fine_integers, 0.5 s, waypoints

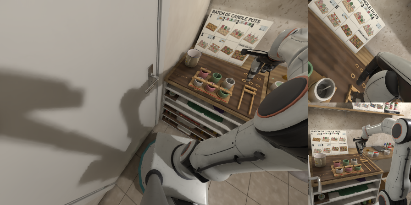R 565 -292 134, -3 -20 -98, 92 -38 5, 9, tips 22 45 177, 22 88 178, 9 62 104, -14 57 94, -30 55 84. Camera 7 170 578, 50 11 -86, 21 -98 0
56535,-29192,13433,24883,16499,-2103,858,2170,4521,17697,2225,8837,17818,903,6181,10407,-1398,5712,9393,-3046,5515,8405

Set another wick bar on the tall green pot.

54425,-36805,6703,24844,16410,-2153,824,2185,4553,17649,2175,8752,17822,875,6186,10526,-1400,5715,9403,-3014,5519,8425
